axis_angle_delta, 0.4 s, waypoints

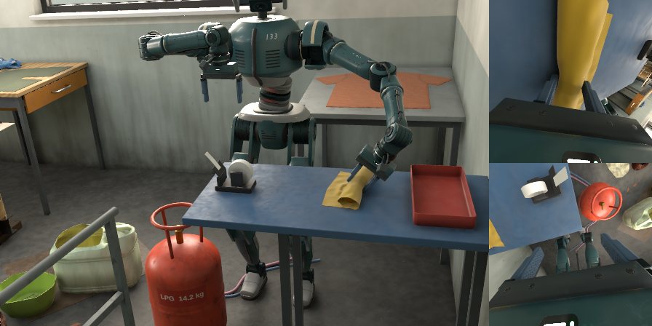R 415 -31 268, 0 0 -100, 0 -100 0, 110. L 489 432 29, -7 -56 -83, -10 -82 56, 47. Base. Camera 1978 623 769, -86 -33 -40, -33 94 -7

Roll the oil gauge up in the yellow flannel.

right position: 0.0 0.0 0.0
left position: -0.1 -0.4 -0.3; rotation: 0.99 -0.13 -0.01 5.9; gripper: 3.4
base: 0.0 0.0 0.0
